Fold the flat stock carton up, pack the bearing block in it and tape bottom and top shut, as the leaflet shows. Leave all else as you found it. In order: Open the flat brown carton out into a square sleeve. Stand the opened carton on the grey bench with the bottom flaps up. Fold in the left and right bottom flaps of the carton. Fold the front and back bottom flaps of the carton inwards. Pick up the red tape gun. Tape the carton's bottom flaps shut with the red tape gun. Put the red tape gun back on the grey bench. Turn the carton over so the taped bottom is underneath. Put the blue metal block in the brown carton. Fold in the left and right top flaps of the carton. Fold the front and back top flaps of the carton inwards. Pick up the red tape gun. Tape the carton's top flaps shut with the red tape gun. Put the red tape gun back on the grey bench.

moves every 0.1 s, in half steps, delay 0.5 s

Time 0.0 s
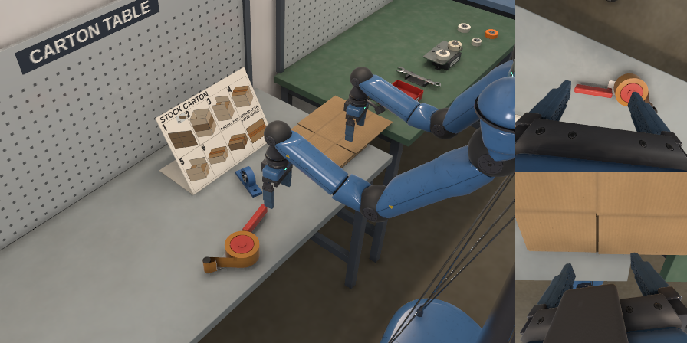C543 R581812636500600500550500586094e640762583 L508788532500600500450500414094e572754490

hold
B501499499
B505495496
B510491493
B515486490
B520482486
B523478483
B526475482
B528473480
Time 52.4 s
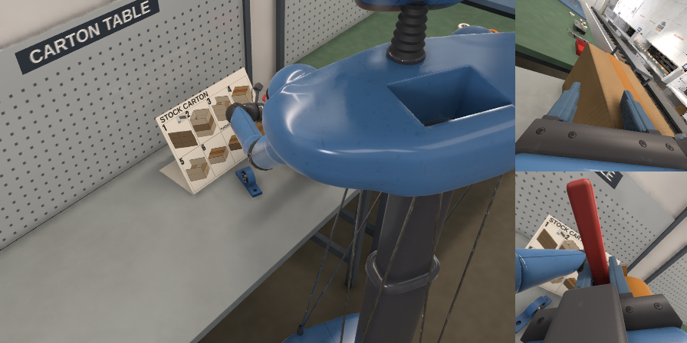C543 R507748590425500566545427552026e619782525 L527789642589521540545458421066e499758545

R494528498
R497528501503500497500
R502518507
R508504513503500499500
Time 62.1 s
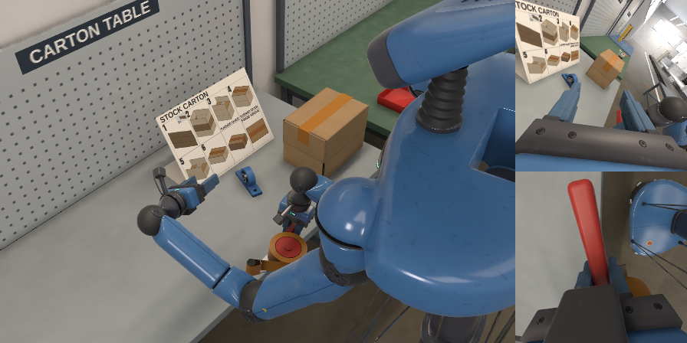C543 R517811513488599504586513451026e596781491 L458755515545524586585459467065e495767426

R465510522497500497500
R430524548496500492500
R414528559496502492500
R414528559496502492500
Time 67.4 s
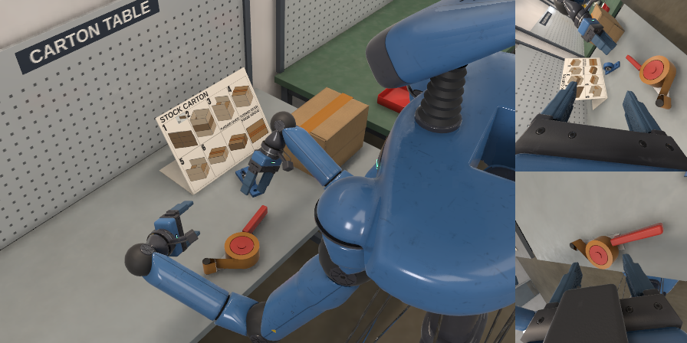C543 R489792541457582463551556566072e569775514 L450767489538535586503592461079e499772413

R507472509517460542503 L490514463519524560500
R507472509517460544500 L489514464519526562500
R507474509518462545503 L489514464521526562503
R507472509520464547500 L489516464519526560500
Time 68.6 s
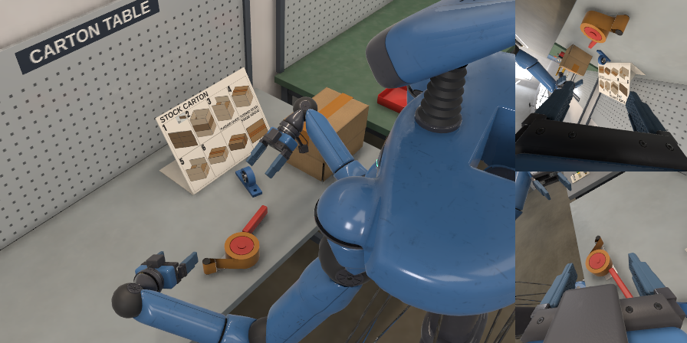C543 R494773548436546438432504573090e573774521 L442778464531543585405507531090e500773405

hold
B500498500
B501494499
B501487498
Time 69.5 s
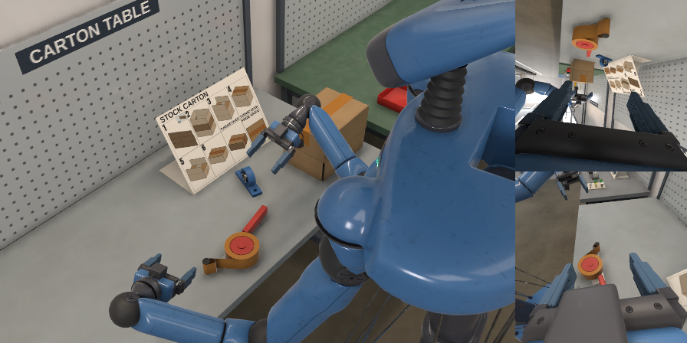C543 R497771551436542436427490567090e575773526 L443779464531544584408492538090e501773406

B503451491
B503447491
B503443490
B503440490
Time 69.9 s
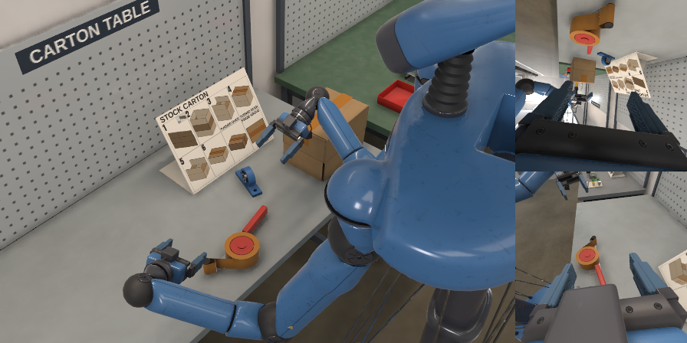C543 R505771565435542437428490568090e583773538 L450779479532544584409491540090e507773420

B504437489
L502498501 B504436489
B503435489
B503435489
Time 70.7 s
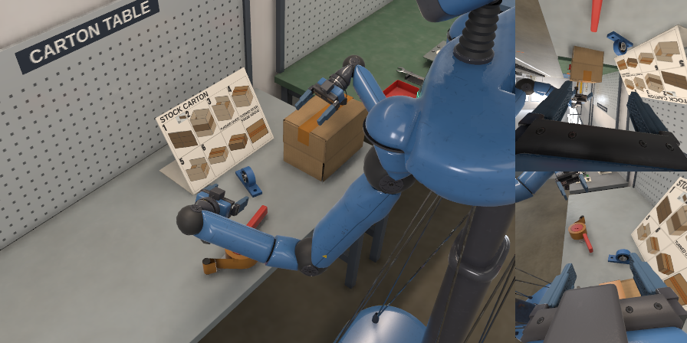C543 R539771615431542441432490573090e615773583 L478779532538544581411491546090e532773470

B503444490
B503448491
B503452492
B503458493
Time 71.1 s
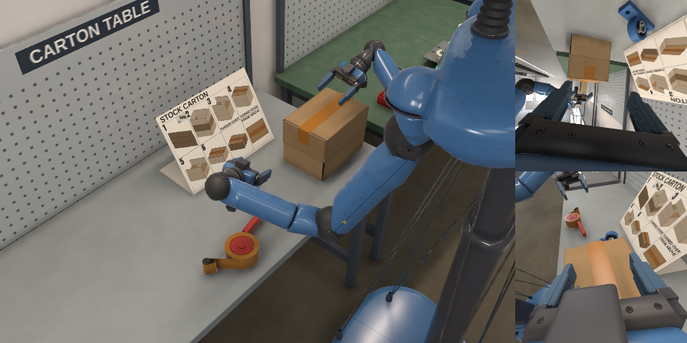C543 R561771644429542444435490575090e634773606 L498779564541544580413491549090e547773496

B502464493
B502469494
B502475496
B501482497
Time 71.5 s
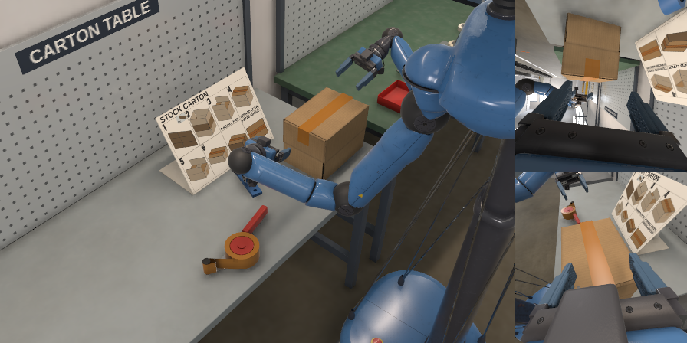C543 R576771662427542446437490577090e650773625 L510779584543544579414491551090e560773518

B500490498
B500496499
hold
hold
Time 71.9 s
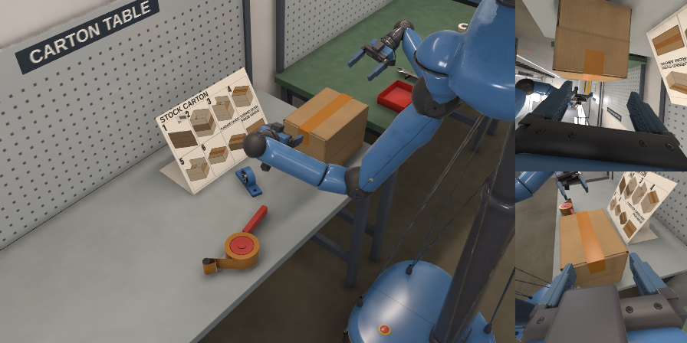C543 R587771675426542447438490578090e660773637 L520779597544544578415491553090e568773531

hold
hold
hold
R493536489499494496500 L509528505496504499500
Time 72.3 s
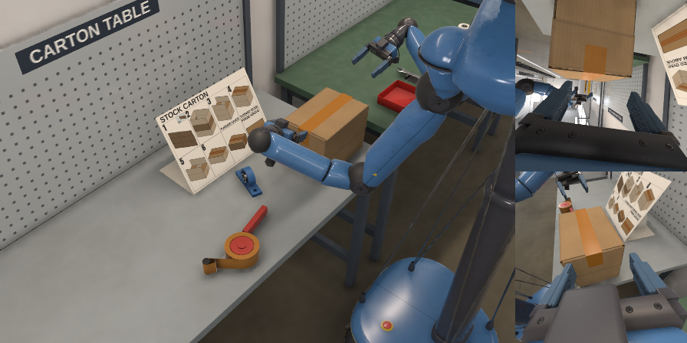C543 R589771677426542447438490578090e662773639 L521779600544544578416491553090e570773533

R484574478499488491500 L512556508494510498500
R479588474499486491500 L512566508492512497500
R479586474500488489500 L511566510492512499500
R481586474500488489500 L513566511492510499500
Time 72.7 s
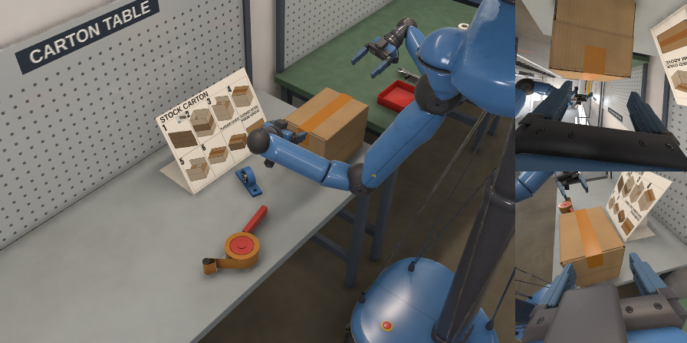C543 R589772677427542447438490578090e662773639 L521779600545545578416492553090e569773533

R483582475501488492500 L513562511492510499500
R483568477501490492500 L517550512494510500500
R483552477500492494500 L518538515496506501500
R483530477 L517526517496502499500
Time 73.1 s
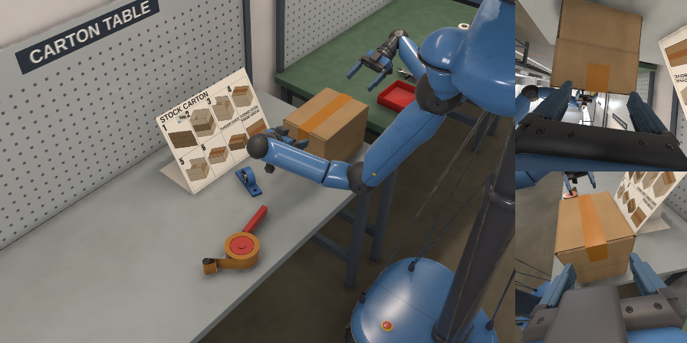C543 R585789671435546440431496572090e660774637 L524792602551547572420496560090e569773535

R483514477 L519514519
R480508478501500498500 L519508519
R484506480 L519506519
R489504488 L512502513
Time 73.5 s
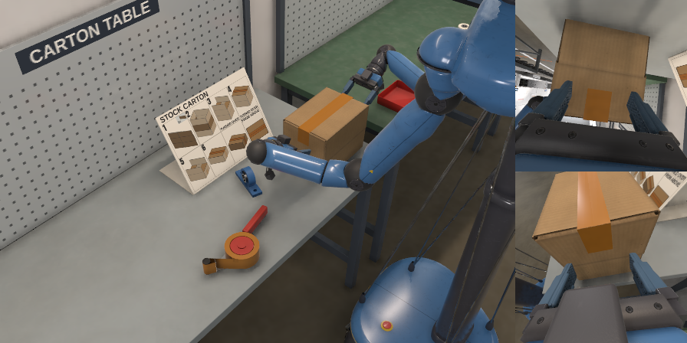C543 R580804666443549435425500566090e656773637 L527804605556550566424499565090e569773537

R494502492
hold
hold
R493476491478502490500 L507474509493500477500
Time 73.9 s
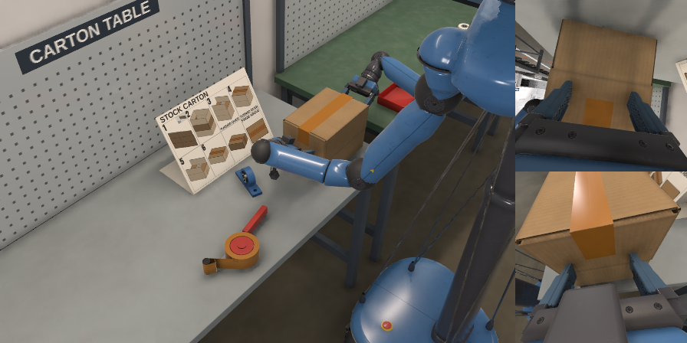C543 R577807662443550434424501566090e655774635 L531806609557551565424500566090e571773538

R493450491457504479500 L507450509486496455500
R490454492449506476500 L504454512484490448500
R489470490447508475500 L504470512486482449500
R489480488448510473500 L507482511486478449500
R492486487450514474500 L509488511485478446500
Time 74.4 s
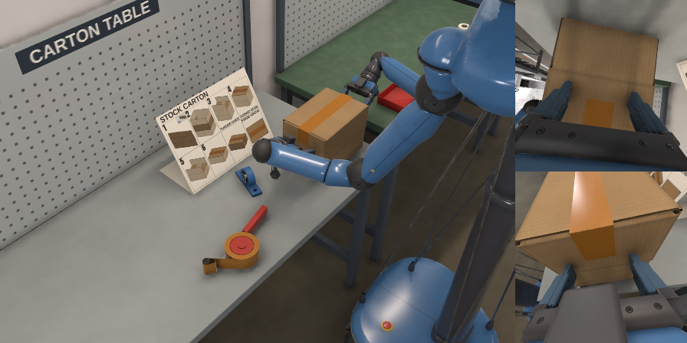C543 R577805662445548432425507566090e655773636 L531804609560548564425507565090e569772539

R493494485450516474500 L509494511483482445500
R490502486452518475500 L509502510480486447500
R489508488452520473500 L509510510479486446500
R491516490455522470500 L507518509476486447500
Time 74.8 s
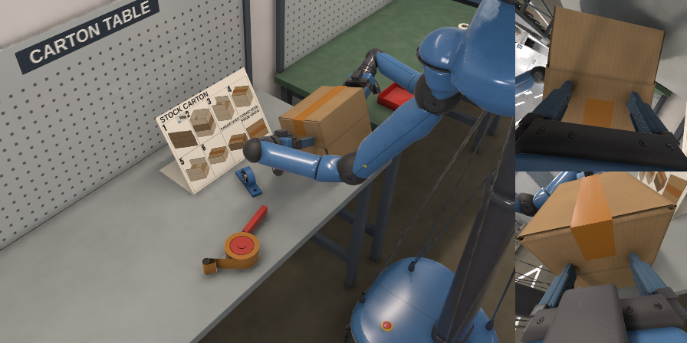C543 R576797662449528419433545558090e650768643 L531797609569530566429543556090e564769540

R493520491458522468500 L506522508475482451500
R493524489458524468500 L506522506473478455500
R494520492459524467500 L507520505473476457500
R496516492462524463500 L507516505470476458500
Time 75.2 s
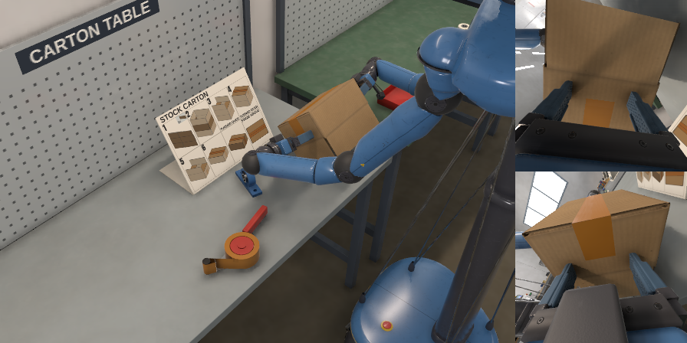C543 R576797661442508419451576542090e651768644 L531796609571509570450575542090e561768541

R496512494463524462500 L505514504468476457500
R496512494463524460500 L504512506466476458500
R494506494466522458500 L504506506463478460500
R494502492466520457500 L505502504463480462500
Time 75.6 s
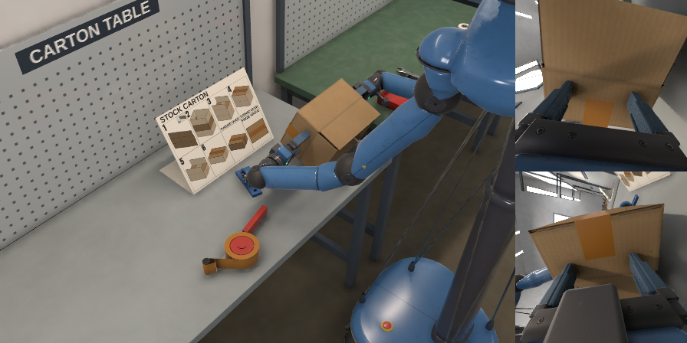C543 R575802660429498430480597517090e655771640 L531801610560499580480596517090e564770538

R494500492467518455500 L505500504460482463500
R494500492467514455500 L504500506458486462500
R494500494467512455500 L506502506458488462500
R494502494468510453500 L506504506458490462500
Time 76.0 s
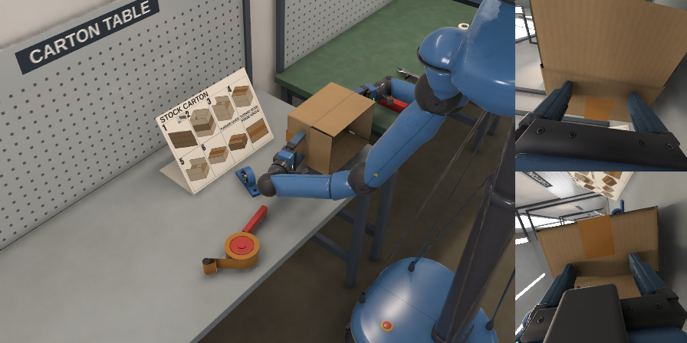C543 R575804661418504443511599490090e661776630 L531803609546504589510599490090e575775533

R494504494468508453500 L506506506458492462500
R493506491468506453500 L504508506458494462500
R493510491468506453500 L504512506458496462500
R494514494468504453500 L506516506456496461500
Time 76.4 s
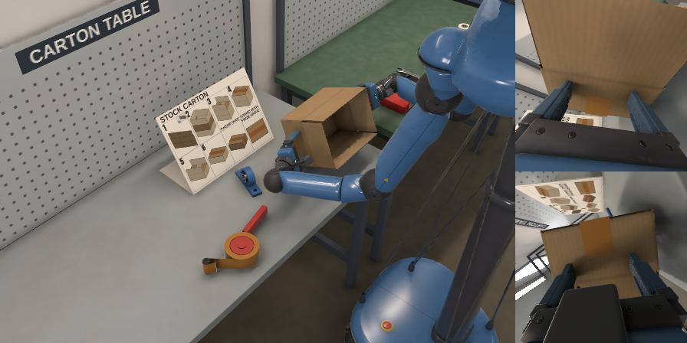C543 R576804661416519449541584464090e665779624 L530803609539519590540584464090e581778531

R494520494465502454500 L506522506456498461500
R492526493467502455500 L506528506458498462500
R492534493471502460500 L506534506463500466500
R494538492476502466500 L506538506470500471500
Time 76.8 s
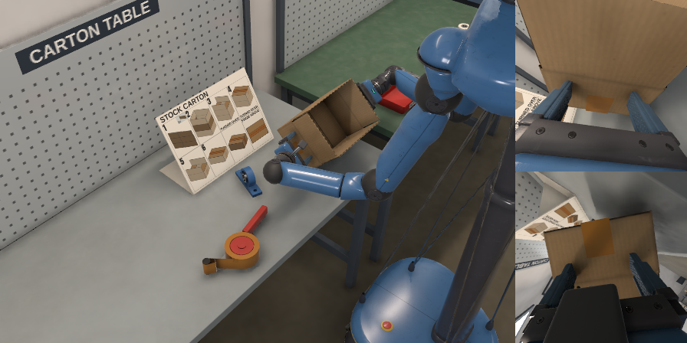C543 R575806661422534447561558447090e664778624 L530805608542533585561559447090e580777532

R494540492478500471500 L506540506475500474500
R494538492481500476500 L506538506477500479500
R494524492490502486500 L506524506487502489500
L509510505
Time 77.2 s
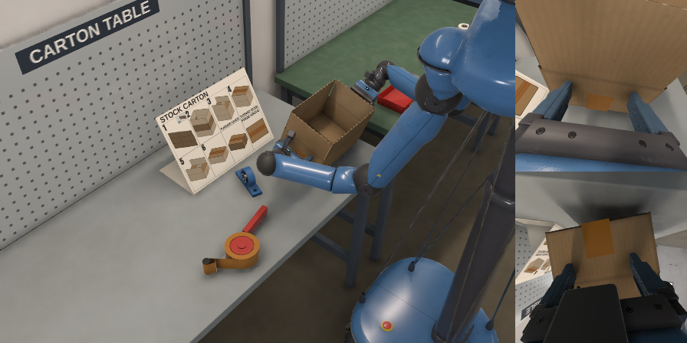C543 R575813661435545438574518435090e658776631 L529812608552545572574518435090e573775536

R496504492500500500500
hold
L508500507
R498504495 L505500504
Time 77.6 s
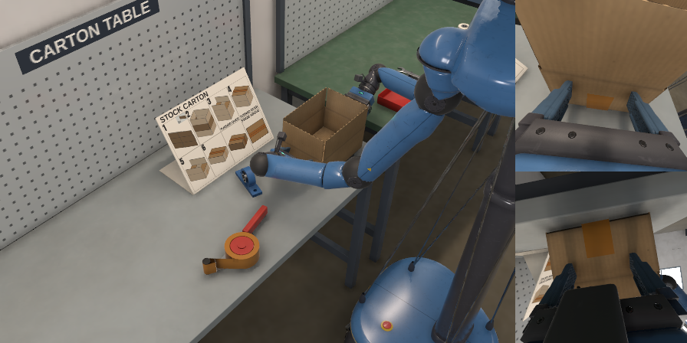C543 R575818661442547433575500434090e654773636 L529818608558548566575501434090e567771539

R508498507501502498500 L494494492498502499500
R522490522503500497500 L481486476496500501500
R529480533509498499500 L469480468493498502500
R527474533514494503500 L465480467487496502497
R517460523530482511500 L458476475470490500507
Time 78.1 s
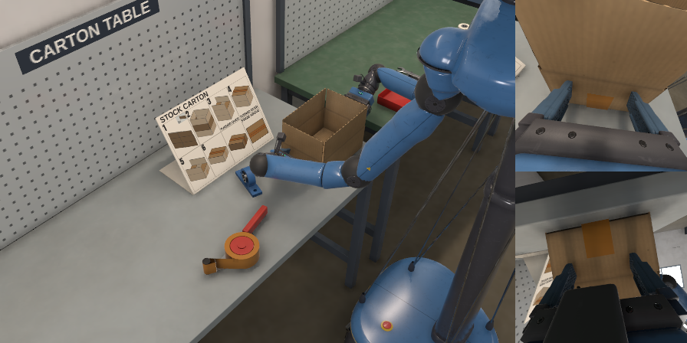C543 R575818661442547433576500434090e654772637 L529818608557548567575501434090e567771539

R508448513547470518500 L450472485452482498490
R504444508554462521500 L446474490443474499500
R499444508558460522500 L444476491442468501500
R499446510559458525500 L444480491444464504500
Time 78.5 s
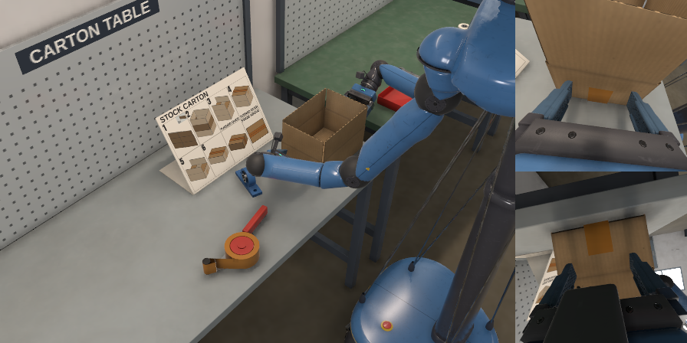C543 R580815667443551435577504436090e655772638 L523815602556552564576497436090e565770538

R499452508557458524500 L444484491445462506490
R499456510558460522500 L442490490447458511500
R499462510559460520503 L440496490450454515496
R499468510560456517500 L438502489455452520500
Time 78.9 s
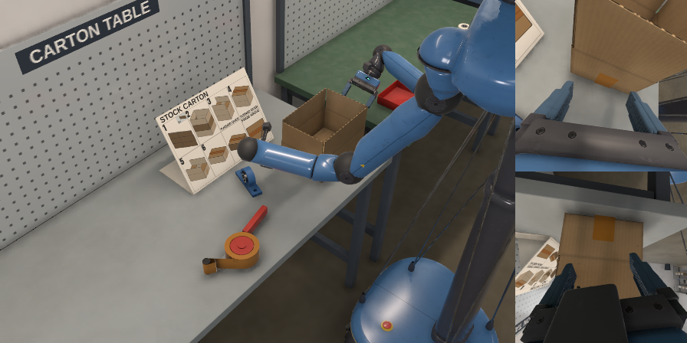C543 R581804669450565443586532461090e655773636 L513810600548572551585477453087e559766542

R499474510559454514504 L436508488458448523497
R499478510556452511500 L436512490460446529500
R499482510553454506500 L440514490464448530500
R500490506533472503500 L464508494478468520500
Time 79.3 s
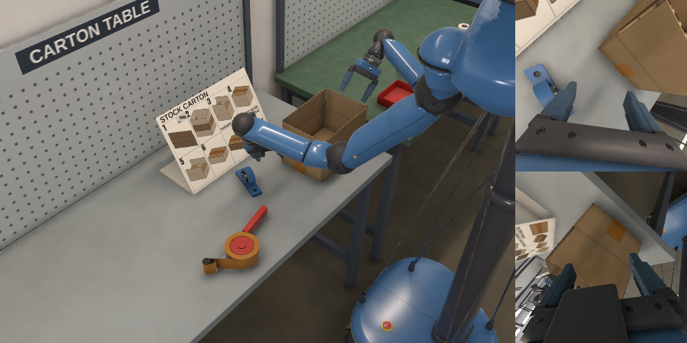C543 R581794672452579461583555509090e654774633 L500807598530591529595471493073e554761548

L488502498
R500500500 L498500499499498502500
R500498500500500500500
hold
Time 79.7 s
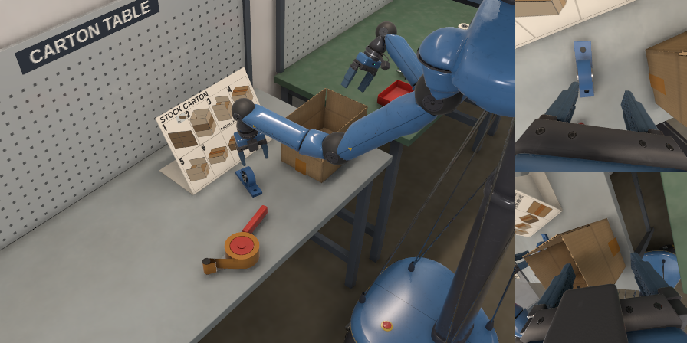C543 R581788674455588484563544564094e653774631 L485809595503600503591496542070e552758554

hold
hold
hold
L501502498
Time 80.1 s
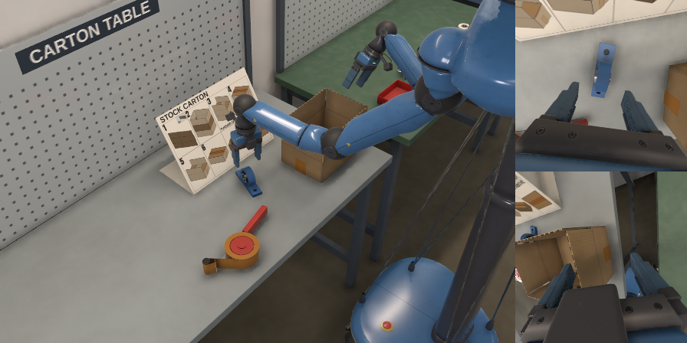C543 R581788674455588486560541568094e653775630 L483810595499600499588501547070e552757554

hold
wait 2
L501536503
L502570505501500498500
L503578503
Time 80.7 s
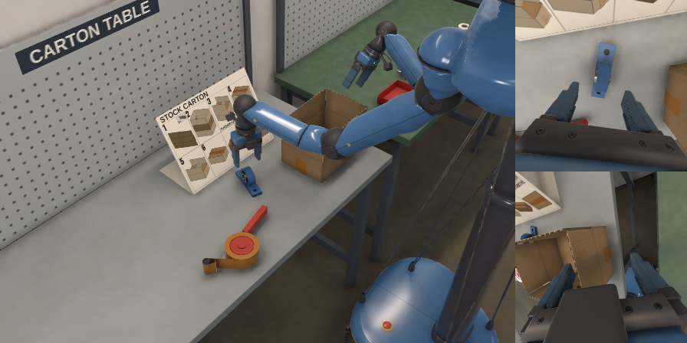C543 R581788674455588486560541568094e653775630 L483810595499600500589501546070e552757554

L500570500
L501560498
R501500498 L501548498
L500526500
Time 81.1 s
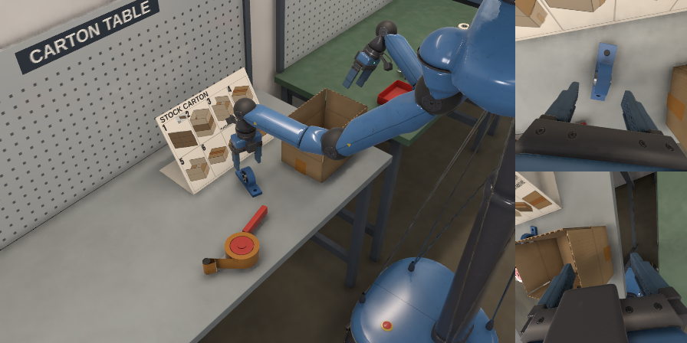C543 R581788674455588486560541568094e653775630 L483818595500600500589500546070e552757555

L500508500
hold
L500498500500500500460
L500498500500500500460
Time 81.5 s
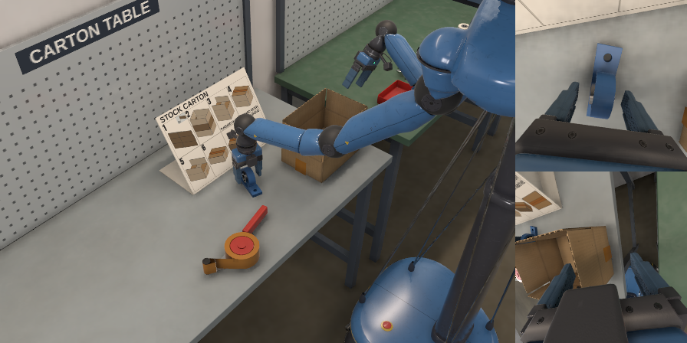C543 R581788674455588486560541568094e653775630 L483833595500600500589500546070e550755556

L500498500500500500460
hold
L500500500499500502460
L500500500499500502460
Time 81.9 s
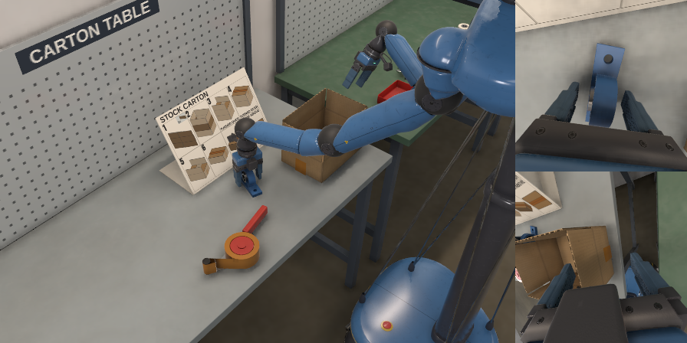C543 R581788674455588486560541568094e653775630 L483833595500600500589500546070e550755556

L500500500500500500490
L500500500500500500490
L500500500500500500490
hold
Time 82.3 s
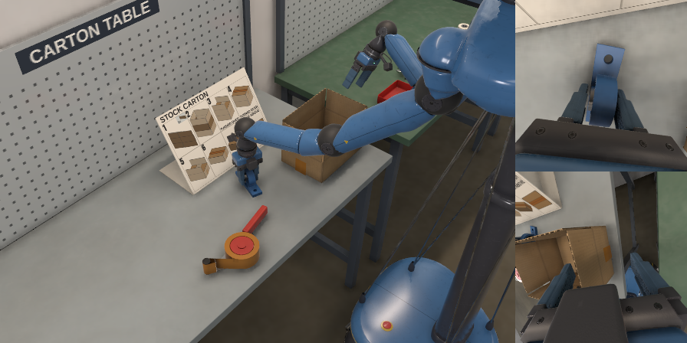C543 R581788674455588486560541568094e653775630 L483833595500600499589501546038e550755556

hold
hold
hold
L502470501
L504438501501500503500
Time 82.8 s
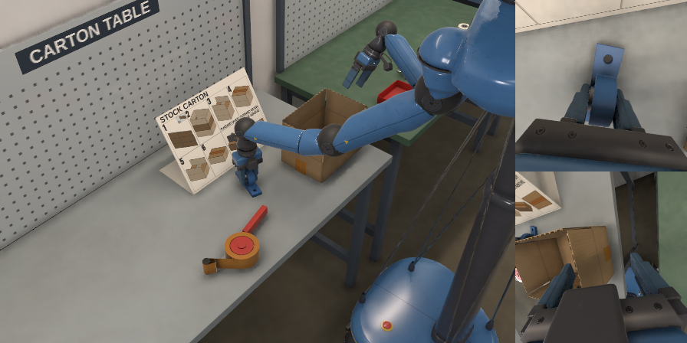C543 R581788674455588486560541568094e653775630 L483833595500600500589500546038e550755556

L506414508504504506500
L515404512506510508500
L524400517507514515500
L531400521509516518500
L534402524509518518500
L532402524511518518500
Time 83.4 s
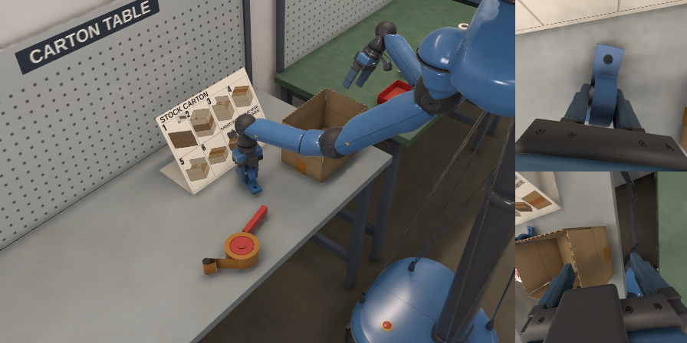C543 R580788674455588486560541568094e653775630 L484825595499600500589501546038e554759554

L532402524511520518500
L532402524511520518500
L535402527511520518500
L543412530511522518500
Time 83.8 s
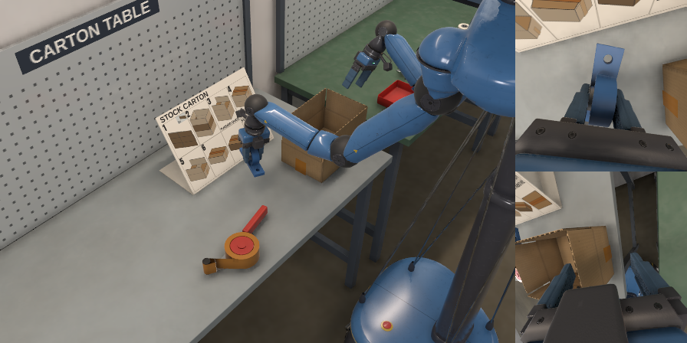C543 R581788674455588486560541568094e653775630 L489804599488599507593508536038e562765552

L559440537507530517500
L573468545503538516500
L584486550502542513500
L590494552499542510500
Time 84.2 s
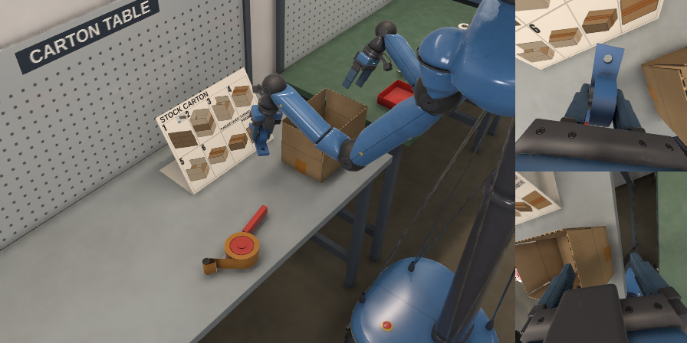C543 R580788674455588486560541568094e653775630 L496784604477596517595519524038e567767553

L590496550497544509500
L590496550497544509500
L591496549497544509500
L592496551497544509500
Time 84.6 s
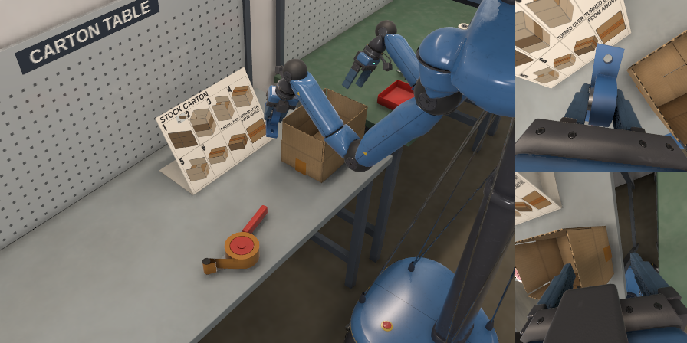C543 R581788674455588486560541568094e653775630 L510774613471592527595530501038e574770554

L592496551497542509500
L584496544495540507500
L552494527497526503500
L516494508
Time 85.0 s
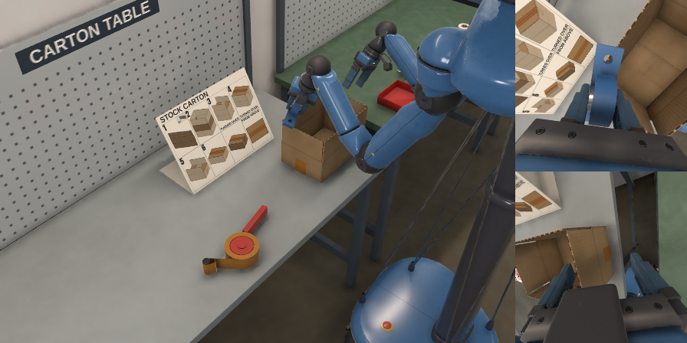C543 R581788674455588486560541568094e653775630 L530775625474591534588536469038e583772555

hold
hold
hold
hold
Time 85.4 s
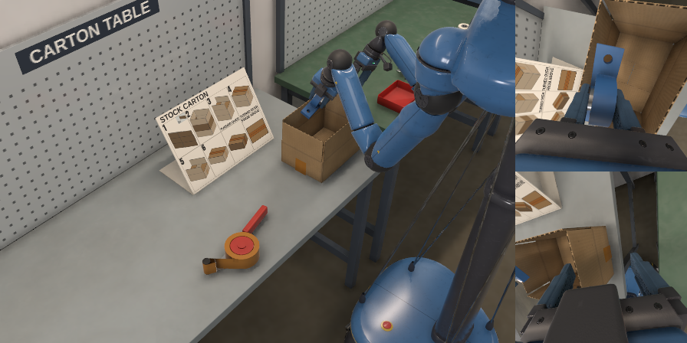C543 R581788675455588486560541568094e653775630 L549775635480591538571540442038e588773558

L504494499
L504494499502500501500
hold
hold
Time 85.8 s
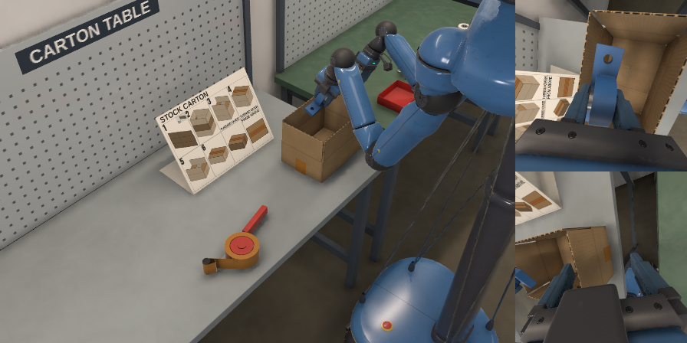C543 R580788674455588486560541568094e653775630 L548775635481591538571539442038e588773558

L505530493492500497500
L508568490484500492500
L507580492481500489500
L506576496482500490500
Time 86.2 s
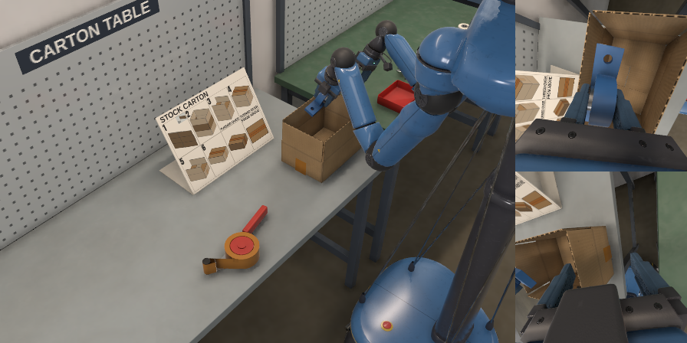C543 R581788675455588486560541568094e654775630 L549775635481590538571540442038e588773558

L504576495482500492500
L505576493482500492500
L505574493482500492500
L505572493482500492500
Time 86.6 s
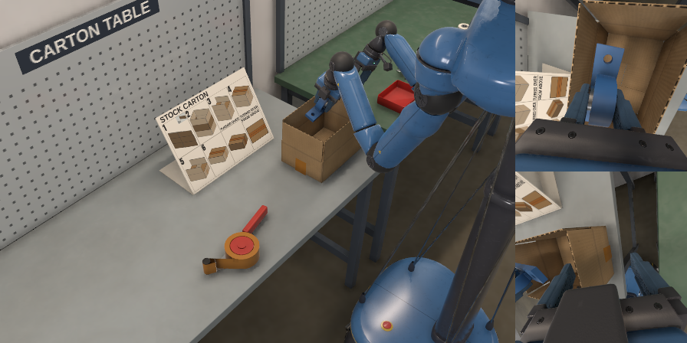C543 R581788674455588486560541568094e653775630 L550785634484594530573532439038e589774556

L505572493482500492500
L502570494484500490500
L502562494487500494500
L501550496491500495500
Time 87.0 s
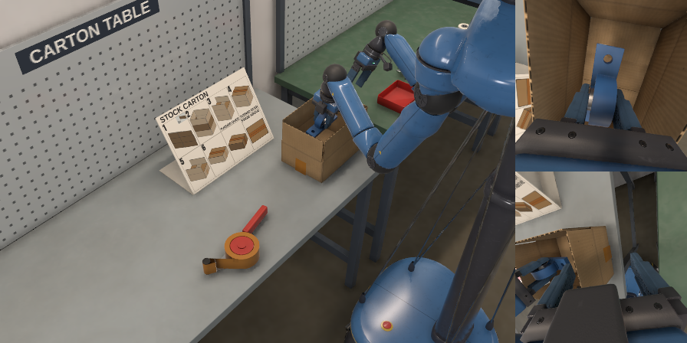C543 R581788674455588486560541568094e653775630 L550804633491598516574517435038e589773557

L503536499
L501526498
L503518499
L503510499
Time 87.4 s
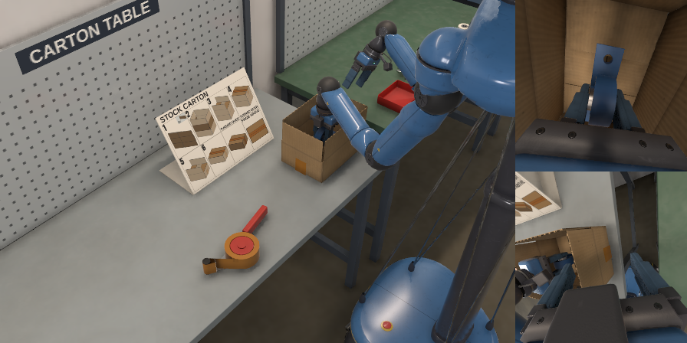C543 R581788674455588486560541568094e653775630 L551821632498600503575503434038e587772560

hold
L501500498
hold
hold
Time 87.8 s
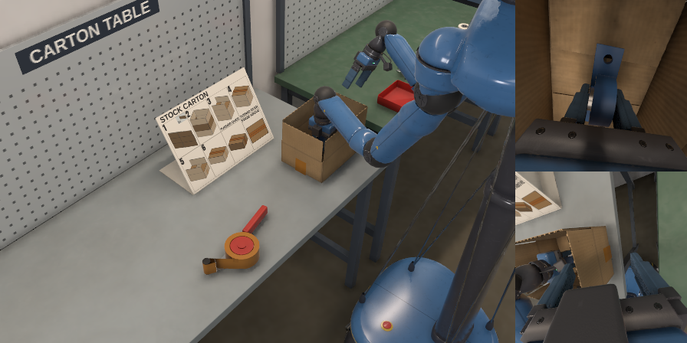C543 R581788674455588486560541568094e653775630 L551831632500600500575500434038e587771560

L500496500
hold
hold
hold
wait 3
